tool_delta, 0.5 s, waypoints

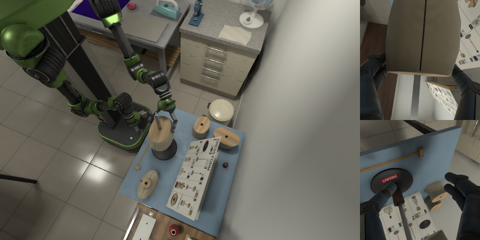R -193 1013 454, 53 83 16, 35 -38 86, 88, tips 0 -53 146, 12 52 146, -12 52 147. L -86 845 358, -23 65 -72, 95 0 -30, 103, tips 0 60 146, 12 -61 147, -12 -59 147. Base. Camera 1921, 1 91 42, 100 -1 0

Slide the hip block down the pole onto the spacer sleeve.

R500500500500500500501t500500500i500500500m500500500 L585501571500500500485t500472501i500524501m500521501 B500500500
